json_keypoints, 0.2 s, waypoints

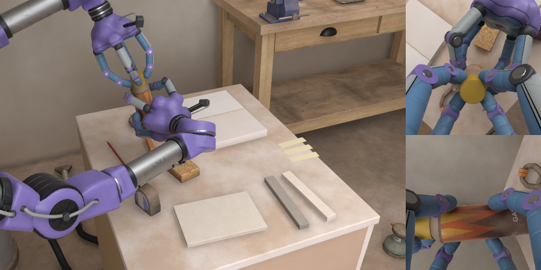R 806 -123 1003, 36 93 -9, -59 15 -79, 69, tips 0 -46 178, 44 -2 178, -2 43 178, -45 2 178. L 797 -111 1083, 17 -36 -92, -67 -72 15, 31, tips 0 24 179, 26 -1 178, 1 -27 178, -26 0 178. Camera -51 -923 1637, 69 48 -54, 57 -82 -1
{"right": {"points": [763.8, -234.7, 1013.7, 832.8, -129.7, 1038.2, 780.1, -116.5, 967.4], "thumb": [0.0, -45.5, 178.3], "index": [43.9, -1.7, 177.8], "middle": [-2.1, 43.3, 177.8], "ring": [-44.9, 2.4, 178.4]}, "left": {"points": [775.8, -67.9, 1192.8, 779.2, -129.3, 1086.6, 813.8, -92.1, 1078.6], "thumb": [0.0, 24.4, 178.7], "index": [26.0, -0.6, 178.2], "middle": [0.6, -26.7, 178.4], "ring": [-25.7, 0.2, 178.1]}}

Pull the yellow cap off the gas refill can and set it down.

{"right": {"points": [763.8, -234.9, 1012.9, 828.2, -128.8, 1031.7, 784.5, -117.6, 973.0], "thumb": [0.0, -37.5, 175.8], "index": [32.9, 8.2, 173.9], "middle": [7.7, 32.4, 173.8], "ring": [-31.6, -8.3, 173.9]}, "left": {"points": [774.7, -67.7, 1201.2, 783.2, -124.1, 1094.0, 807.7, -97.8, 1088.3], "thumb": [0.0, 2.1, 166.0], "index": [-4.2, 0.1, 160.4], "middle": [-0.5, 4.9, 159.7], "ring": [4.1, 0.2, 160.3]}}
